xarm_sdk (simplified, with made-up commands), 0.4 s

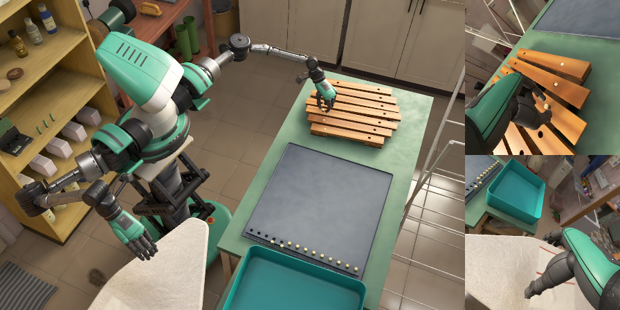R 346 -398 272, 0 0 -100, 100 0 0, 96, tips 15 -12 123, 21 106 124, 4 106 125, -12 107 122, -28 104 102. L 432 634 51, 1 0 -100, -98 20 -1, 11, tips 15 -28 124, 16 -65 125, 7 -44 73, -9 -40 65, -21 -39 59. Base. Camera 1015 -687 1449, -42 48 -77, 79 60 -6
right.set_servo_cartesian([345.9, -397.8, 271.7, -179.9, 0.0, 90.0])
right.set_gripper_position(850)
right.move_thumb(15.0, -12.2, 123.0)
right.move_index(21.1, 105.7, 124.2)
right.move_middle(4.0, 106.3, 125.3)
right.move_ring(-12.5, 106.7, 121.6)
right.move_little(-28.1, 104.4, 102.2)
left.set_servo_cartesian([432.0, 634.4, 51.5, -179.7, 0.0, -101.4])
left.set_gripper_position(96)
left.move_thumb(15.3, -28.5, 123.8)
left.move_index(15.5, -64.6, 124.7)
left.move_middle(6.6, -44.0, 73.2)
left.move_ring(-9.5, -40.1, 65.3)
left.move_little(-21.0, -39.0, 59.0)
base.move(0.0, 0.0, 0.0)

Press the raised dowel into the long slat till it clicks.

right.set_servo_cartesian([345.8, -398.1, 271.5, -179.9, 0.0, 90.0])
right.move_thumb(14.9, -12.0, 123.1)
right.move_index(21.1, 105.6, 124.3)
right.move_middle(3.9, 106.3, 125.3)
right.move_ring(-12.6, 106.7, 121.6)
right.move_little(-28.2, 104.3, 102.2)
left.set_servo_cartesian([431.8, 633.8, 49.3, -179.6, 0.1, -101.4])
left.set_gripper_position(55)
left.move_thumb(15.4, -28.6, 124.8)
left.move_index(15.5, -65.3, 125.8)
left.move_middle(6.7, -43.6, 74.7)
left.move_ring(-10.2, -40.0, 66.3)
left.move_little(-21.2, -39.0, 60.2)
base.move(-0.1, 0.0, 0.0)
